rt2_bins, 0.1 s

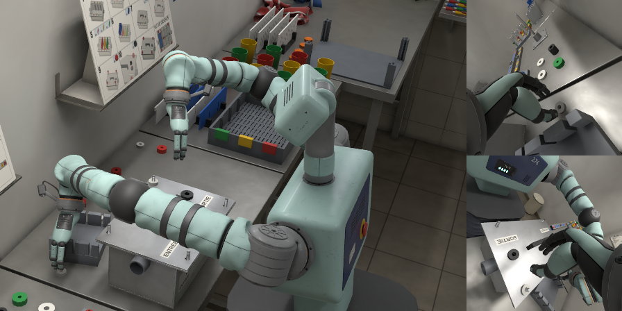R 417 -114 254, -1 3 -100, -43 90 3, 31, tips 13 17 104, 20 61 105, 6 61 106. L 583 156 47, -1 1 -100, 34 -94 -1, 33, tips 12 -17 104, 20 -62 105, 5 -62 105. Base. Camera -190 1382 1256, 25 -81 -53, -93 -36 11

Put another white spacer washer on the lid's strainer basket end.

0 128 128 128 128 128 128 158 128 128 128 128 128 128 128 128 128 129 128 128 128 128 129 151 128 128 128 128 128 128 128 128 128 128 128 128
